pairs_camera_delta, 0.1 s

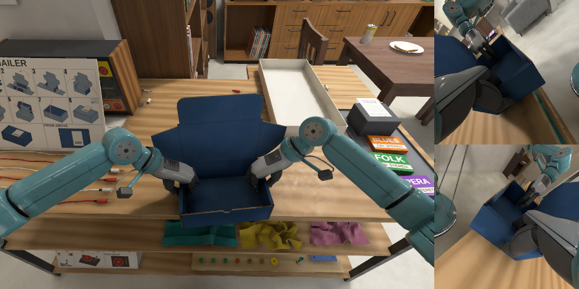R 125 122 610, 0 69 72, -100 4 -5, 3, tips 15 37 124, 21 55 126, 4 56 125. L -95 135 591, 0 70 71, -98 13 -13, 4, tips 14 -39 124, 18 -56 125, 4 -58 125. Base. Head 0 46. Camera 554, 0 -70 -72

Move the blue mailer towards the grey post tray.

R: position x=+2 y=-11 z=-13 rotation rx=+0.0 ry=+0.1 rz=-0.2 grip=-3 thumb thumb_x=+3 thumb_y=+29 thumb_z=-13 index index_x=-2 index_y=-21 index_z=-10 middle middle_x=+0 middle_y=-9 middle_z=-4 | L: position x=-1 y=-14 z=-13 rotation rx=+0.2 ry=-0.1 rz=+0.0 grip=-4 thumb thumb_x=+5 thumb_y=-29 thumb_z=-14 index index_x=+1 index_y=+18 index_z=-9 middle middle_x=+1 middle_y=+11 middle_z=-5 | base forward=+0 left=+0 turn_left=+0.0 | head pan=+0.1 tilt=+0.0
